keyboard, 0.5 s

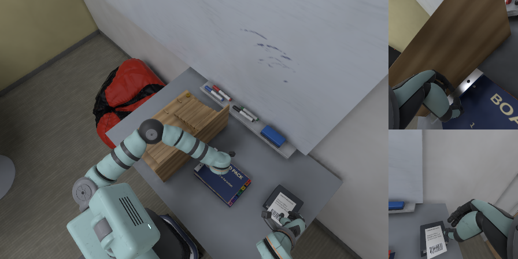R 242 837 95, -4 87 50, 100 0 7, 13, tips 12 26 104, 18 52 105, 3 52 105. L -25 1045 366, 1 100 -1, 72 -1 -70, 8, tips 15 -24 90, 15 -52 91, 5 -37 53. Base. Camera 1872, -7 89 45, 100 8 0

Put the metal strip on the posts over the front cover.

R> x1 L> d1 f9 x8
